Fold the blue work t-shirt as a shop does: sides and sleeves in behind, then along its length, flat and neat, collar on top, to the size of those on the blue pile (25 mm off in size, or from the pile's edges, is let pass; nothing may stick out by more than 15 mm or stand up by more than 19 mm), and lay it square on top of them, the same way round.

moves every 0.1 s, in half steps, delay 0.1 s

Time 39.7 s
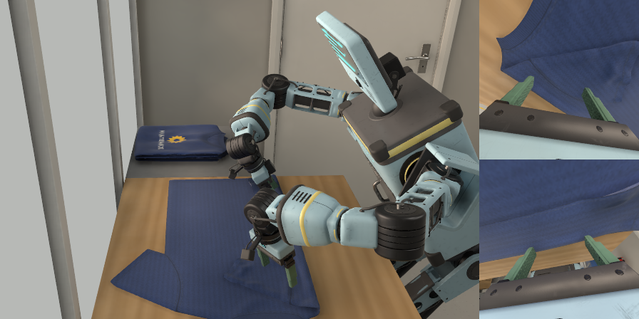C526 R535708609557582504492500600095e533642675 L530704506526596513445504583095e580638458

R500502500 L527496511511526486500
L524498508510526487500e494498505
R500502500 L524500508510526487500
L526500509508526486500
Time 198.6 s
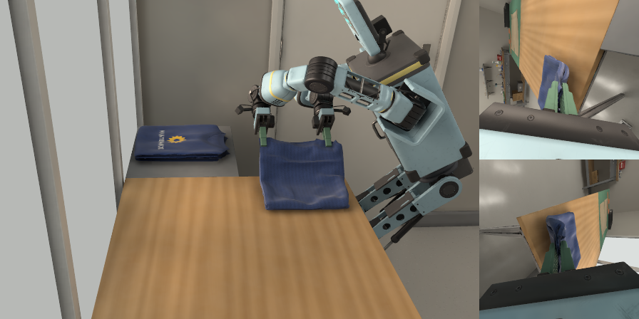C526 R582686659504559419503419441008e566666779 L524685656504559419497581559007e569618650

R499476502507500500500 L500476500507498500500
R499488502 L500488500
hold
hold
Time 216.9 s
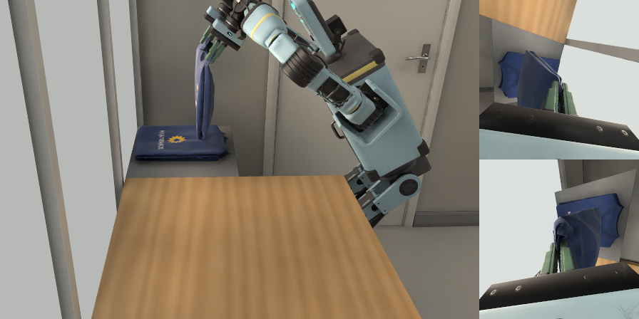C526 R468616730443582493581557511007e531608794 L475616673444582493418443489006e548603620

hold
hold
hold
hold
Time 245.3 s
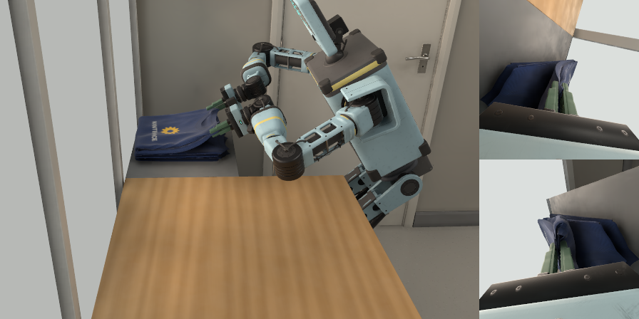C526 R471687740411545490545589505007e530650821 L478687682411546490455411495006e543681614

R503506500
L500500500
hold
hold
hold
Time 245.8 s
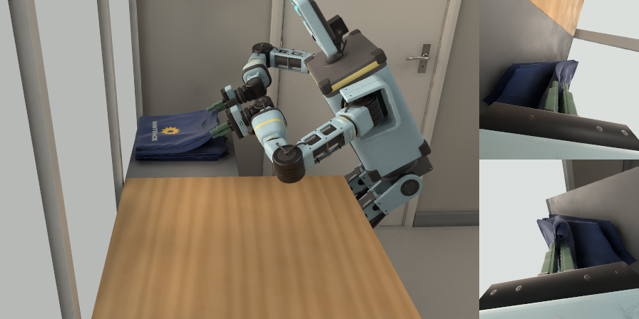C526 R471688740411545490545589505007e530651821 L478688682412546490455411495006e543682614

hold
hold
R500500500499500502500
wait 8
R502504501500500497500 L503504500501500498500
R503508502500500493500 L503510500501500496500e506516505
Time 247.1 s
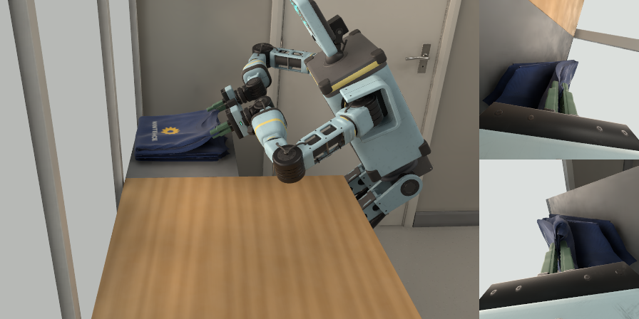C526 R471688740411545490545589505007e530651821 L478688682412546490455411495006e543682614

R504514501501500488500 L504516501500500490500e506520509
R504520501503500487500 L504522501501500486500e504522511
R504524501501500486500 L504524501501500486500e506522509
R504524501501500486500 L504526501502500484500e506520509
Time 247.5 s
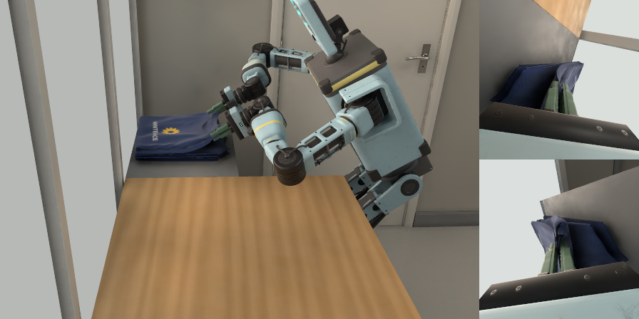C526 R472692741416553491553585506007e530651821 L479692682416553491447415494006e544687616

R504528501502500484500 L504528501502500484500e507520510
R504530501502500484500 L504530501501500486500e507520510
R504528501501500486500 L504528501501500486500e505516506
R504526501500500487500 L503526500501500488500e502510504
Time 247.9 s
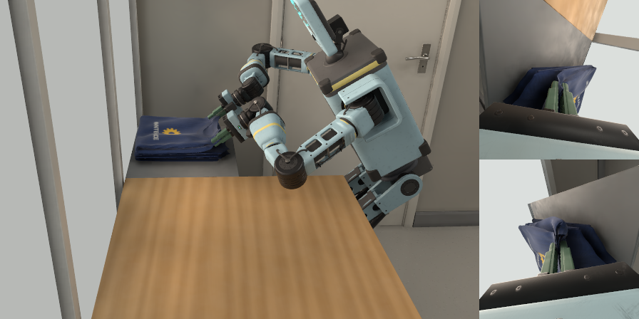C526 R473699741423564491563577507007e529651820 L480699682424564492436423493006e546691618

R502520501500500490500 L500520500502500491500
R500518500500500493500 L500516500500500493500
L500510500
R500512500501500496500
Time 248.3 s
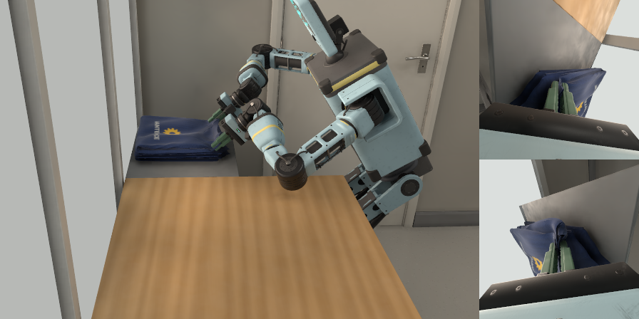C526 R473701741426567492566575507008e529652820 L480702682426567492433426492006e546691618

hold
R500510500
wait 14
R500508500
L498504499
R498504499501498496500 L498500499
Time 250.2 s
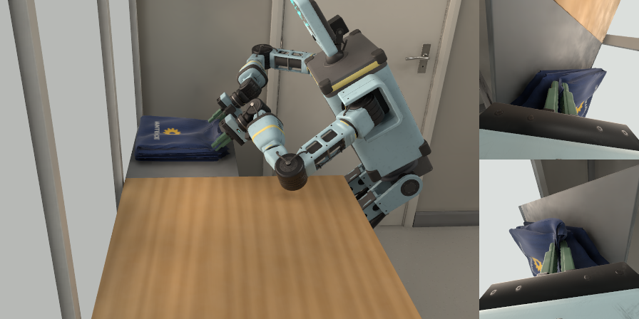C526 R473701741426567492567574507008e529652820 L480701682426567492433426492006e546692618

R498502499 L498498499499500494505
R498500499501500496500 L497496500
R498498499501500496507 L497494500500500497504
R496496499 L496492499
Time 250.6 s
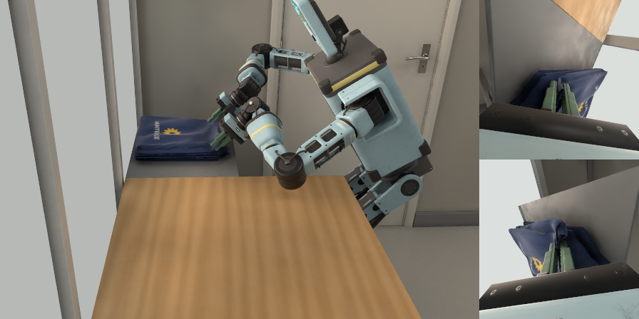C526 R473700741428569492568573508015e529651820 L479700682428569492431428493015e545691619

R496494499500500497511 L496492499500500500507
R496492499 L496492499
R496494499500500500503 L494494501500500500504
R496496499 L496496502
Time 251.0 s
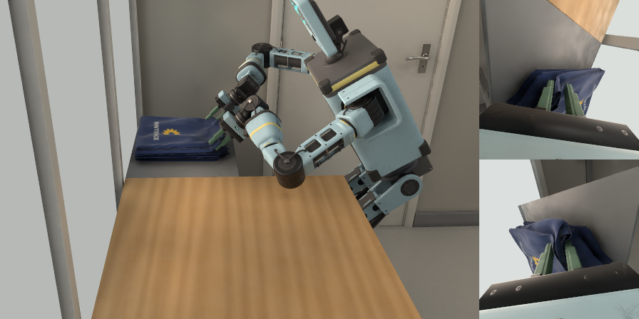C526 R472699741428569492569572508026e529650820 L478699682428569492431428493026e544690619

R497498500 L497498500
L498498499
hold
R500500500
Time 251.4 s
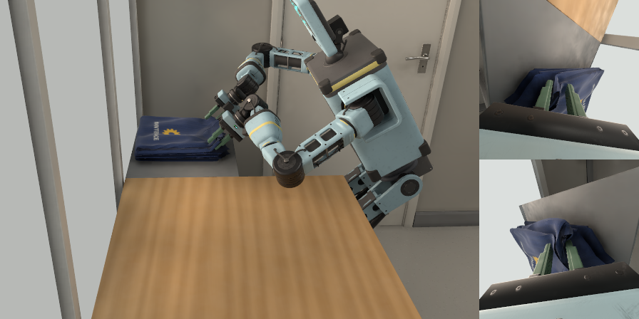C526 R472698741428569492569572508026e529650820 L478698682428569492431428493026e544690620

hold
R504500501 L504500501
R510500500 L512500501
R516498502 L517500501
R520496503 L522498501
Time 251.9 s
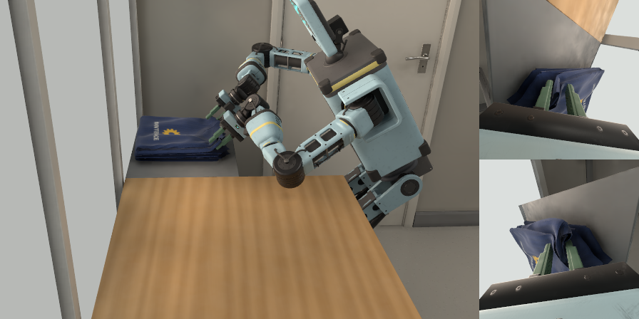C526 R474698741428569492569572508026e529650820 L480698682428569492431428493026e544690619

R523496503 L523496503e501496496
R526496502 L523494503
R526494502 L524494501500500497500
R523492503500500497500 L526494502
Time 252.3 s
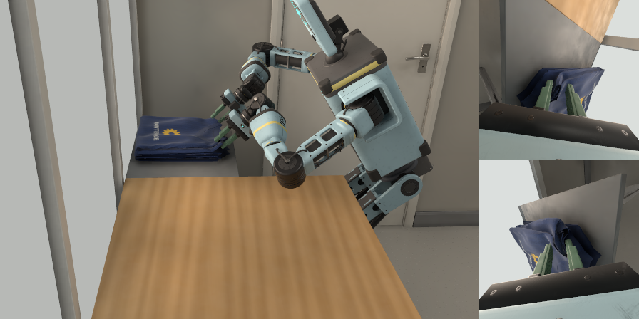C526 R479697741428569492569572508026e530650822 L486697683428569492431428493026e545690619

R522492501e504486505 L523492503
R522492501 L522490501
R517492501501500498500 L517492501501500498500
R512496501 L512496501
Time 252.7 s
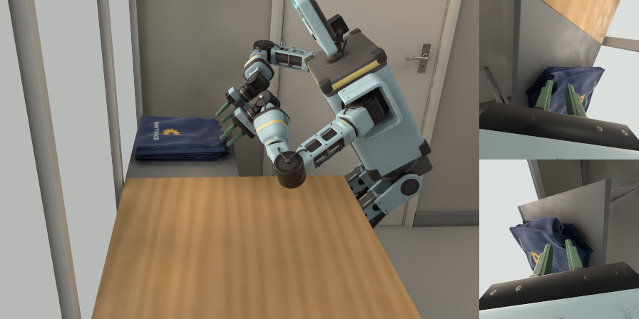C526 R484695742429570492570571508026e531647823 L490695683429570492430429493026e545690619

R504496501
L502500501
hold
hold
hold
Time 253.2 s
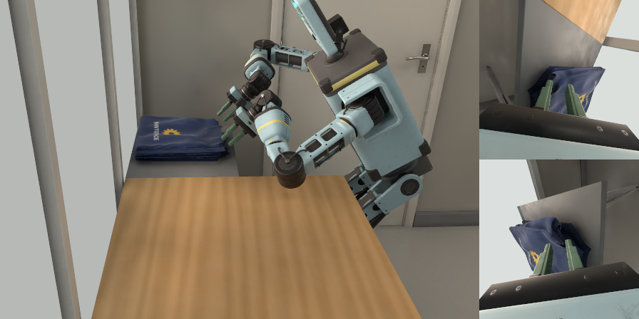C526 R485695742429570492570571508026e531647823 L491695683429570492430429492026e545690619

R503486500501500496500 L500486500500500497500
R503470500500502493500 L503470500499500492500
R501454498500502490500 L503454500501500488500
R500442500501500488500 L502444501501500488500e468450508
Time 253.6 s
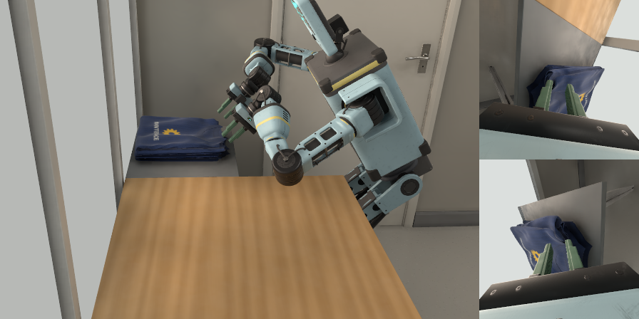C526 R485689742433574493573567508026e531643822 L491689683433574493427433492026e542687621

R500432500500500487500 L500434500500500487500e462416496
R499428502501502486496 L498428499501500486496e466400492
R490428500502502484500 L491428498503500482500e474404498
R481432498502500481494 L481432498503500480497e479416504
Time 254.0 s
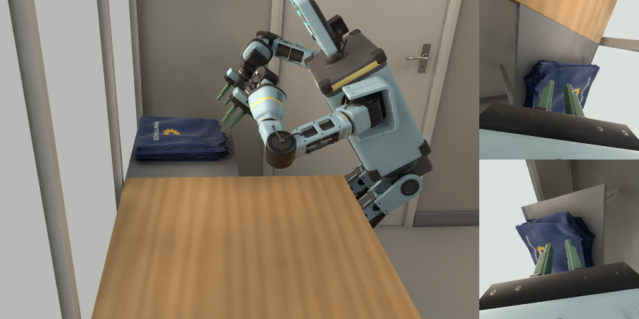C526 R484673742441581494580559508022e531635821 L491674683442581493420441492022e535668620

R471434498502500481500 L473434499502500481500e483428512
R464436498502500481497 L466436499501500483497e487426513
R460438497502500484500 L460438497502500484500e493418510
R458442498501500486500 L458442496502500484500e496420512
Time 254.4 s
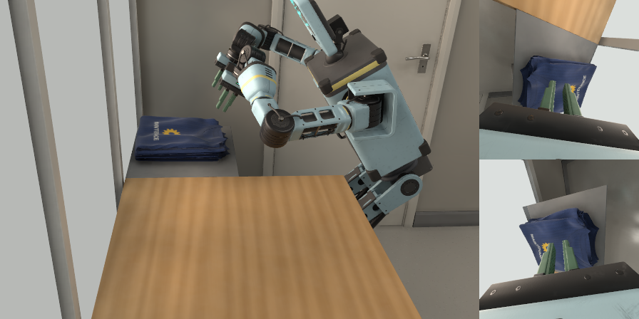C526 R477659741454588495588547509016e530627814 L483660683454588495412453491016e532650623

R460446497501500488500 L460446497501500486500e500422513
R461450498501500488497e497488475 L463450499501500488497e503422515
R468460498502500491500e495478464 L471460498500500493500e504436511
R477472497502500494500 L478470499501500496500e506452512
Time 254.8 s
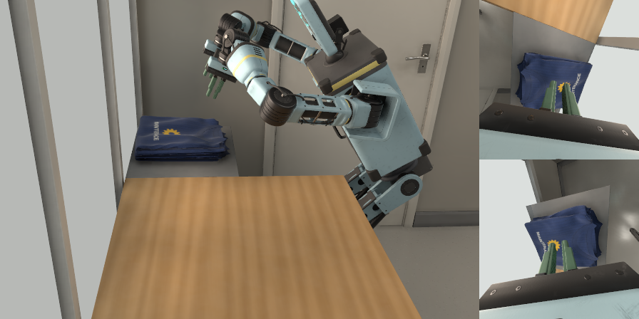C526 R469648741462592495592538510013e528622806 L476649682462592495408462490013e533634626

R488486499 L488486499e502480507
Le500492503
hold
hold
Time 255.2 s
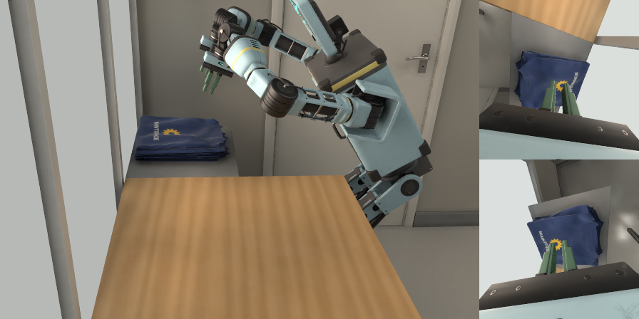C526 R468646741463593496592537510013e528621804 L474647682463593495408463490013e533631627

hold
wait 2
L500500497
hold
hold
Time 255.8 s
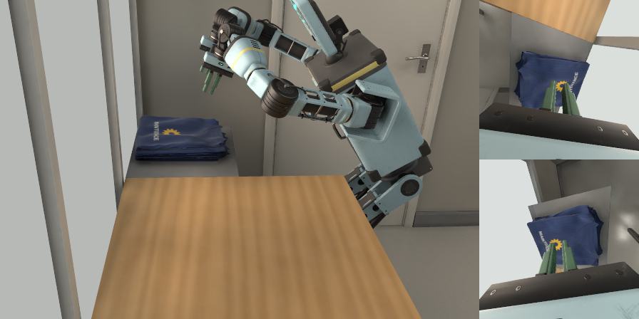C526 R468646741463593496592538510013e528621804 L474647682463593495408462490013e533631627

hold
R498510506497500498504
R497524513495500494511
R497536520493500492500
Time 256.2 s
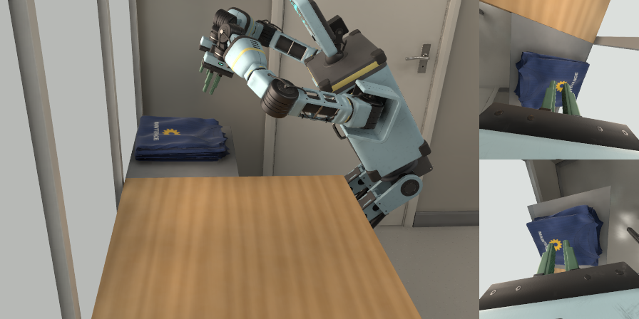C526 R467650742466594494593535509024e528623805 L474647682463593495408462490013e533631627

R496544525490500490508
R495550529490500487500
R494554531488500486509
R494556528487500485500
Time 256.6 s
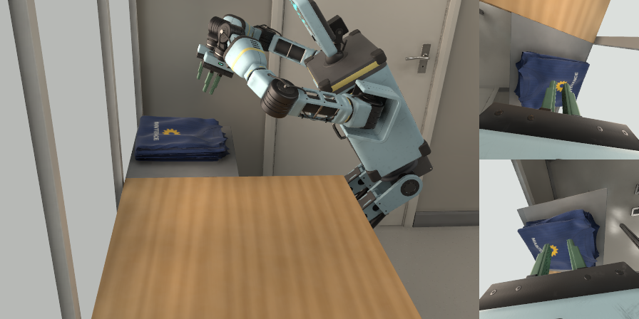C526 R466660748473595487596528507041e528631812 L474647682463593495408462490013e533631627

R494556528487500485511
R495558526485498483500
R496558522485498483504
R495560516484498485500
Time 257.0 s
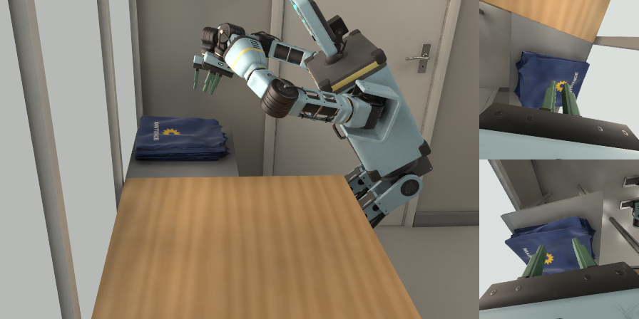C526 R465674754487596474599515505056e528640817 L474647682463593495408462490013e533631627

R496560512485498486500
R497564510487498487500
R497562508487498487504
R495560506485496486500
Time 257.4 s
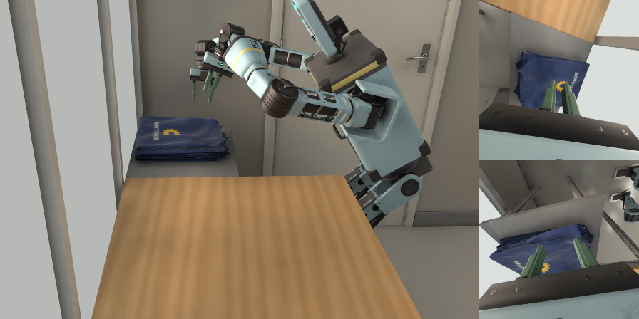C526 R464686756496594466600506506060e528649818 L474647682463593495408462490013e533631627

R496560505483496487500e497530498
R499560502489498491500e500526500
R500552500e501528498
R501542496498500499500e500522497
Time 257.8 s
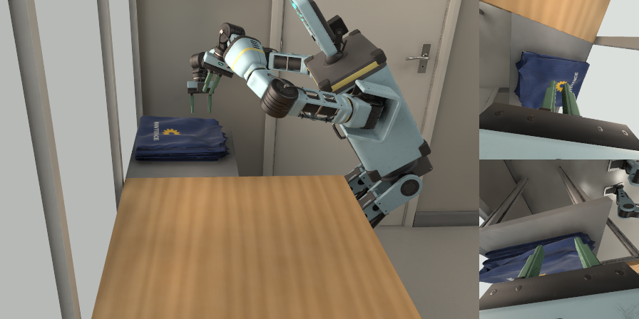C526 R463699756503591458600500508060e528655818 L474647682463593495408462490013e533631627

R499530494
R501518496
hold
hold
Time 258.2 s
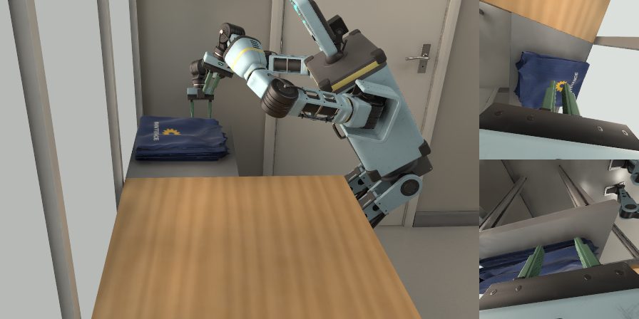C526 R463703755503590458600500508060e528657818 L474647682463593495408462490013e533631627

hold
R500502500
R500504500
R498508499
R500510497502498501500
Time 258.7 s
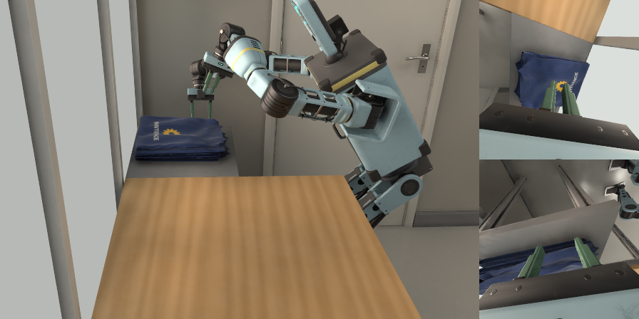C526 R463704755503591458600500508060e528658818 L474647682463593495408462490013e533631627

R500510493
R500506490
R500504490
R500500490
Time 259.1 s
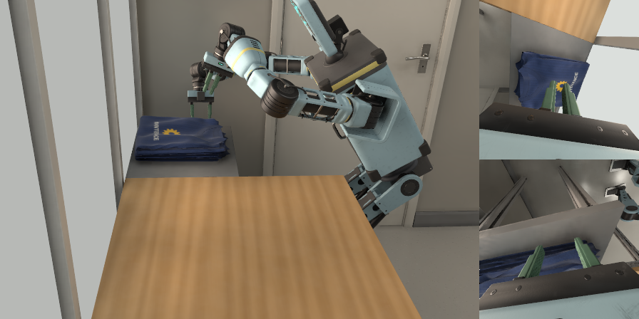C526 R463705754503591458600500509060e528658817 L474647682463593495408462490013e533631627

R501500488
R500498487
R500498487
R501498488
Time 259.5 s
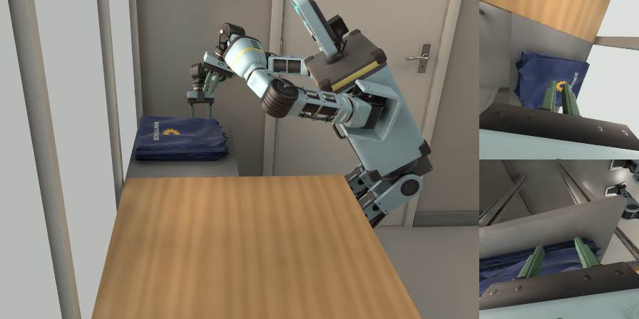C526 R463705751503591458600500508060e527658815 L474647682463593495408462490013e533631627

R501498488
R500498487
R500498487
R501496488
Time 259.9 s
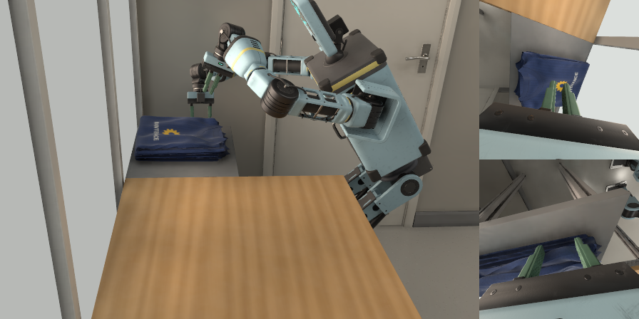C526 R464705749503591458600500509060e526658814 L474647682463593495408462490013e533631627

R501496488
R500496490
R500496490
hold
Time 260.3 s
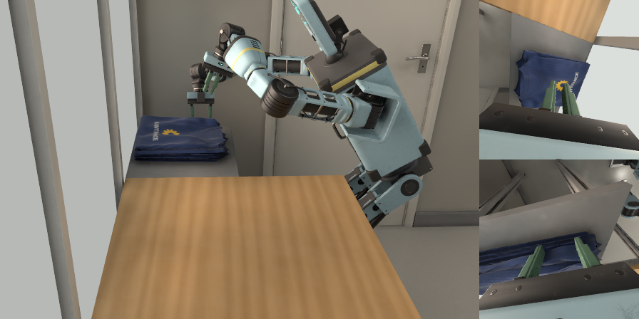C526 R464704747503591458600500509060e526658813 L474647682463593495408462490013e533631627

hold
R500500497
hold
hold
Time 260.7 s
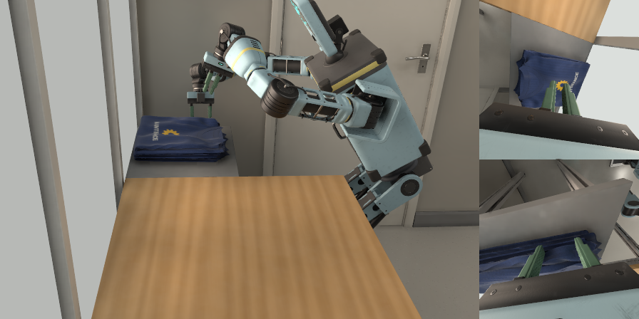C526 R464704746503591458600500509060e526658812 L474647682463593495408462490013e533631627

hold
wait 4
L499510512504500498503e501500498
L496522522511502496508e501496498
L492532534516502495500
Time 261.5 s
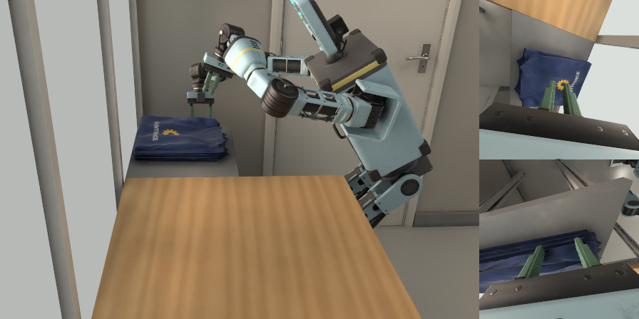C526 R464704746503591458600500509060e526658812 L474649684464593499407464489021e533631627

L491538541522502494506
L491544551525504494500
L491546551526504492505
L491546551526504492500
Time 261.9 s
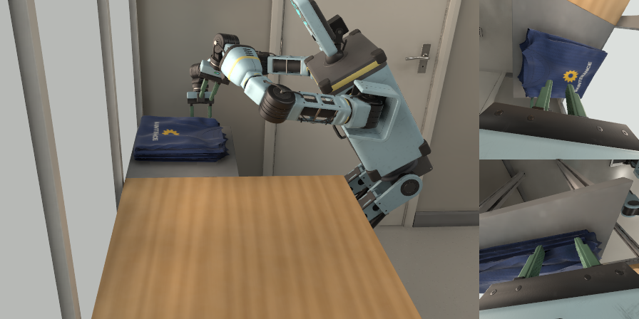C526 R464704746503591458600500509060e526658812 L472658694469594517405471485032e531639628

L490544550526504492507
L491540548526504492500
L492538547528504493505
L494536544528502493500e498538503
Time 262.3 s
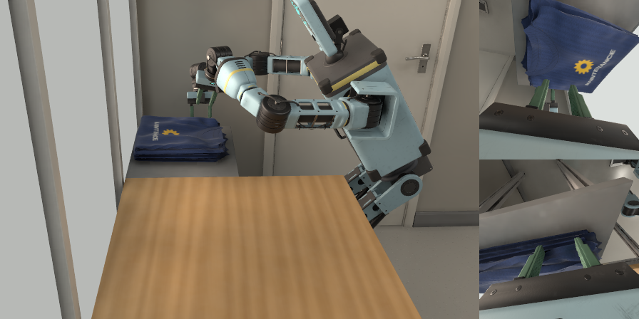C526 R464704746503591458600500509060e526658812 L469667705475590536404480483044e529648631

L493534545526504492504
L492534550523506493500
L492538557520506493500
L492538560519508492500
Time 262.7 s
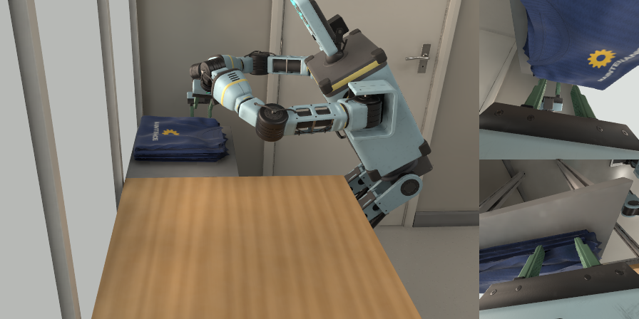C526 R464704746503591458600500508060e526658812 L468675716482583553402488484048e528656635

L492536560519508492506
L493536558522508491500
L493534555522508491500
L493532545518508493500
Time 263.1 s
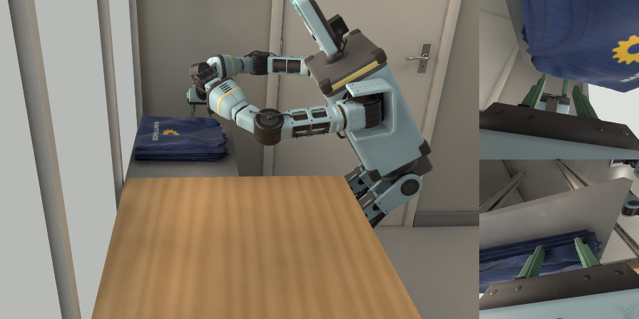C526 R464704746503591458600500508060e526658812 L466683729491575566401497489054e527664644

L496532535514506495500
L498530526507502498500
L499524517501500498503
L500514510
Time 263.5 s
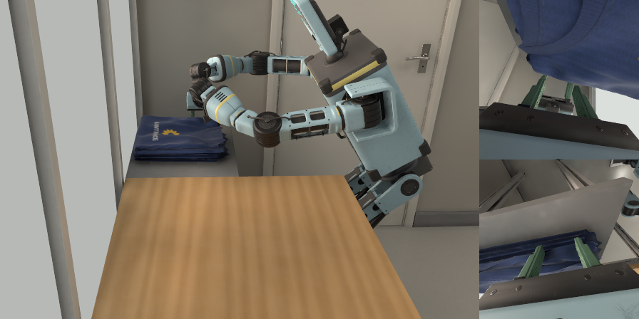C526 R464704746503591458600500509060e526658812 L465690735495571571400500492055e528668650

hold
L500500500
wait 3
L500500500
L500500503
hold
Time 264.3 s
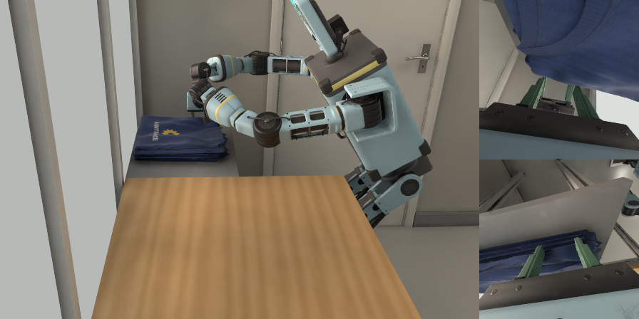C526 R464704746503591458600500509060e526658812 L465690736494571570400500492057e528668651

L501502506
L502502507502500501503
L501504508
L500504507
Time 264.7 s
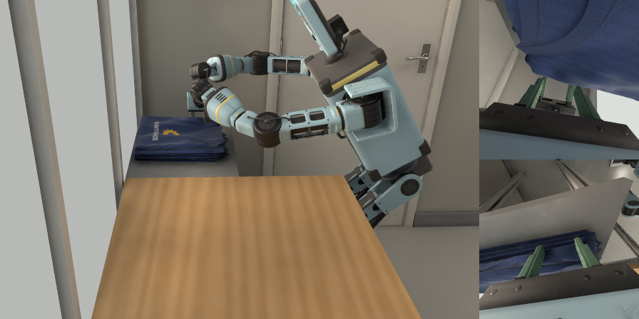C526 R464704746503591458600500508060e526658812 L465691737494570571400500492060e528669651

L502504507
L502504507500500500503
L501506506
L500508503
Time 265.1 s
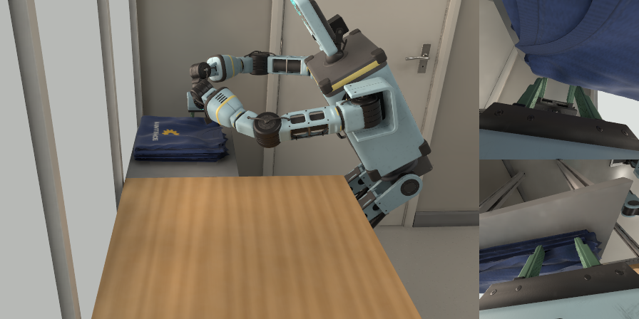C526 R464704746503591458600500508060e526658812 L466692739494570571400500492063e528669652

L500508500e498496496
L500508500e498496496
R500500500 L500508500e500502500
L500508500
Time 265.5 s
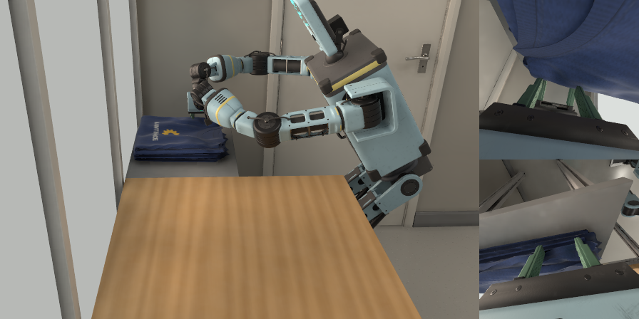C526 R464704746503591458600500508060e526658812 L466694739494570571400500492063e528669652

L500508500
L500508500
L500508500
L500508500
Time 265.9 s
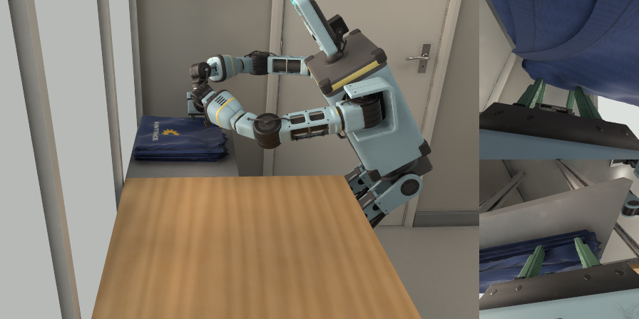C526 R464704746503591458600500508060e526658812 L466695739494570571400500492063e528670652

L500510500
L500510500
L500508500
L500506500
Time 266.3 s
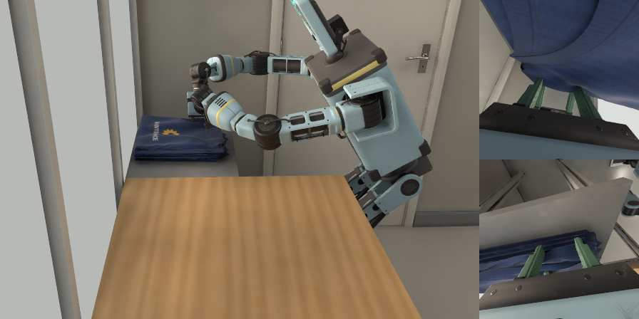C526 R464704746503591458600500508060e526658812 L466697739494570571400500492063e528671652

L500504500
L500504500
L500500500
L500498500
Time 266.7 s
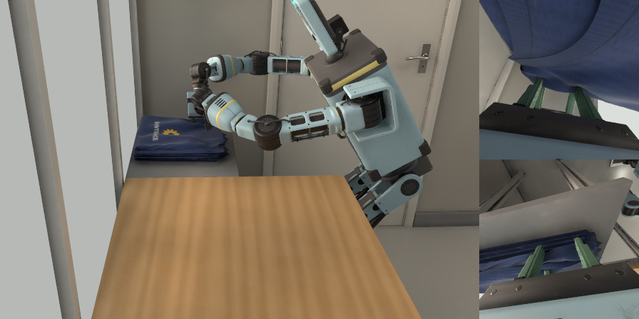C526 R464704746503591458600500508060e526658812 L466698739494570571400500492063e528672652

R500500500
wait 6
L500500503
L501500506
L501502506
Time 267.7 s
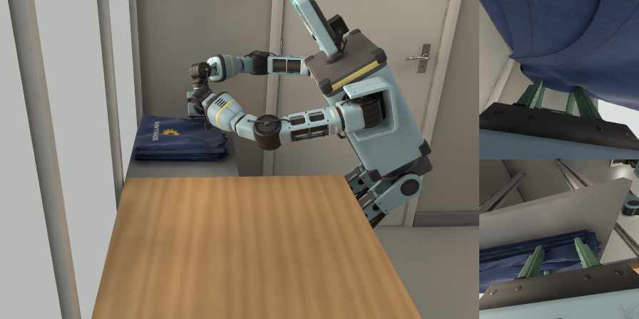C526 R464704746503591458600500508060e526658812 L466697739494570571400500492063e528671652

L501502506
L501502506498500499500
L500500507
L501500508
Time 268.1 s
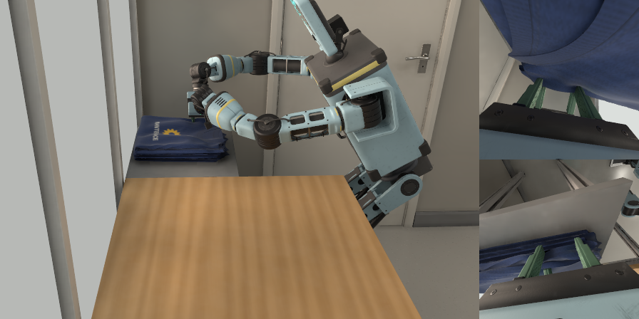C526 R464704746503591458600500508060e526657812 L466698741494571570400500492063e528671654

L502502507
L502502507500502500500
L501502506
L501500506
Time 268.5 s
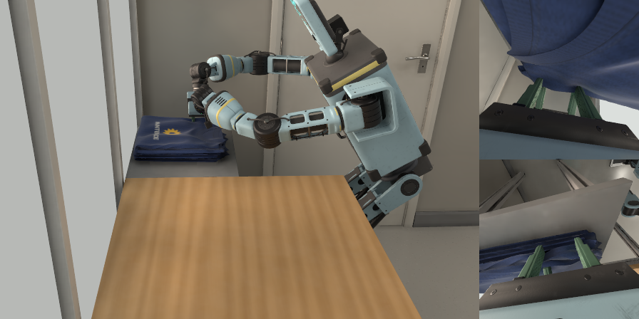C526 R464704746503591458600500508060e526657812 L466698742495571570400500492063e528671655

hold
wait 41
R500500497 L500502500
R499500494
L499504502500498500500
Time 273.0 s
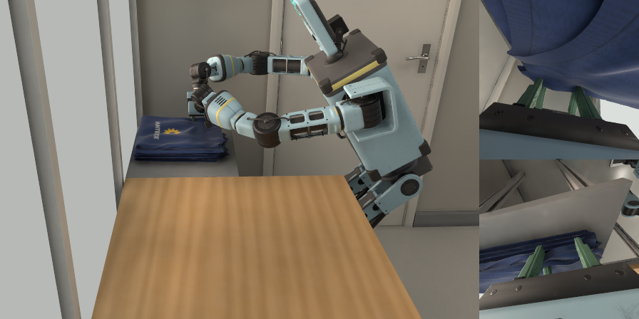C526 R464704746503591458600500508060e526657812 L466698742495571570400500492063e528671655

R499500494 L499506502
L502506501
L502506501
L502508501
